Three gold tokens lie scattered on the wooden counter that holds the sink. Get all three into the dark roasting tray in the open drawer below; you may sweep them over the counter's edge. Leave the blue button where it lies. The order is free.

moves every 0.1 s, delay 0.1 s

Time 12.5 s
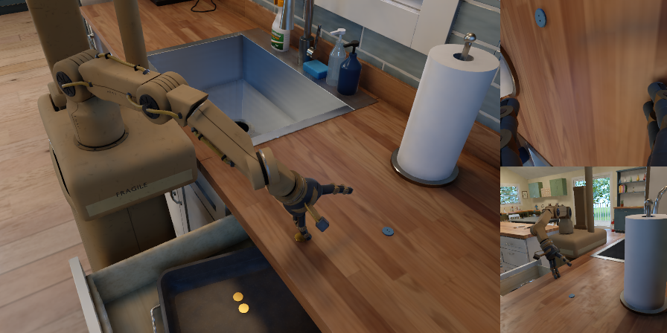C540 R534646386556578529431563464106t500436622i510561624m490561624e460585398

R466506477497498506500
R466504477498499505500
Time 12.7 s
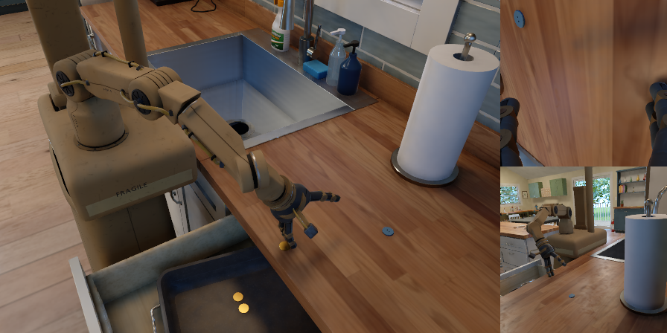C540 R526647381551581527428558461106t500436622i510563623m490563623e458581396

R467496479499500504500i500508496m500508496
R469484484499500503500i500502498m500503498
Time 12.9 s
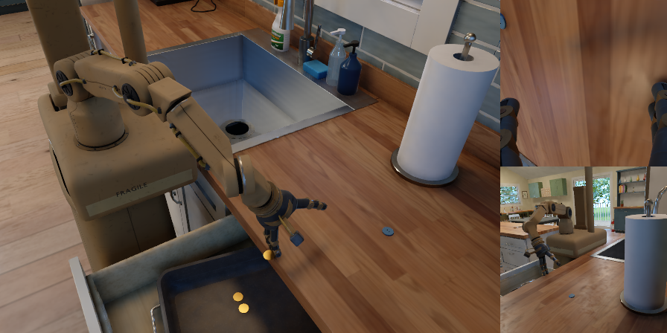C540 R519647376548584526426555460106t500436622i510568621m490568621e454578394

R472473490499499503500i500495502m500495502
R476467495i500494503m500493503
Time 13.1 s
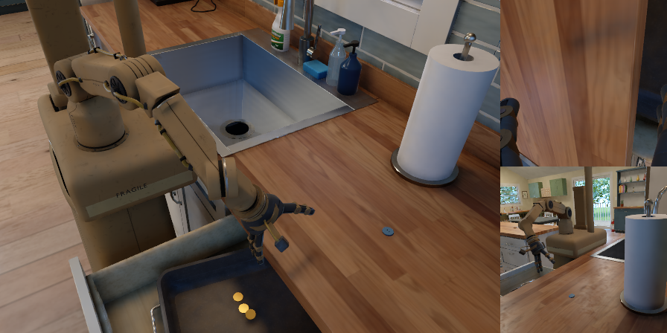C540 R513642373547585525426553460106t500436622i510569620m490569620e451571394

R479463497i500495502
R482463499499500501500
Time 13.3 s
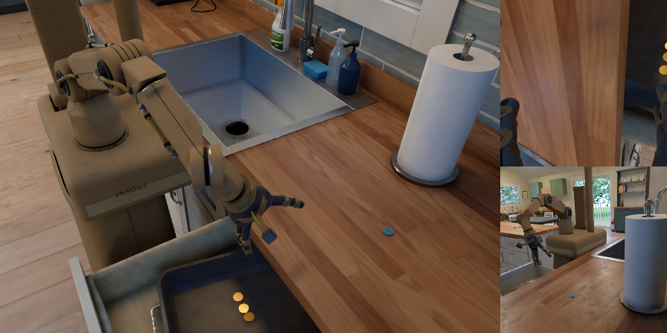C540 R508635372546585525425553459106t500436622i510565622m490565622e447565395

R487469500
R491478501
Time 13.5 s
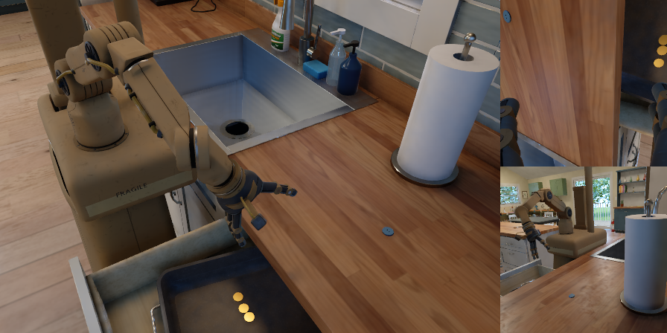C540 R504627372546586524425552459106t500436622i510563623m490563623e445560397

R495488500
hold
